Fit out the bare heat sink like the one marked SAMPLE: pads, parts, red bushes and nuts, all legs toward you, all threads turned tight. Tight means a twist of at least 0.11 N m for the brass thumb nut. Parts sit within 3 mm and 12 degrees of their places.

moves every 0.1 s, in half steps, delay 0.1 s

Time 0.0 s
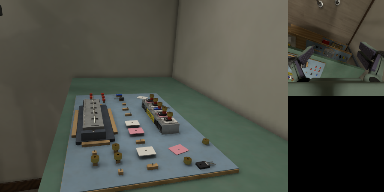C517 R358516442500600500441500580120e278498448

hold
B503499500
B512498500
B524495500
B536493500
B546491501
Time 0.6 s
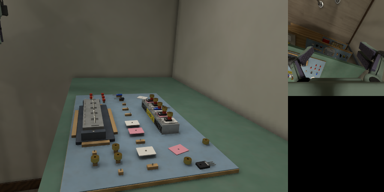C517 R364516445500600500441500580120e283498450

B554489501
B560487501
B564487500
B566487500
B564487501
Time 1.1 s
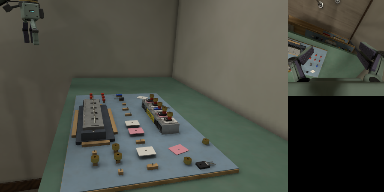C517 R392516459500600500441500580120e309498462

B562487501
B554489501
B546491500
B538492500
B526494500
